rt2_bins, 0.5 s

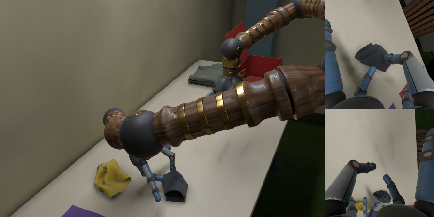R 481 -289 178, 0 1 -100, -44 90 1, 35, tips 0 -27 179, 143 0 160, 0 27 179, -143 0 161. L 598 63 77, -58 -20 -79, -75 -26 61, 38, tips 0 29 179, 146 0 157, 0 -29 179, -141 0 162. Base. Camera 136 910 870, 42 -77 -47, -89 -46 -4

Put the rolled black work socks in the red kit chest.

0 128 128 128 128 128 128 209 128 128 128 128 128 128 128 128 128 128 128 128 121 126 153 144 81 126 197 128 128 128 128 128 128 128 128 128 129 128 129 128 128 128
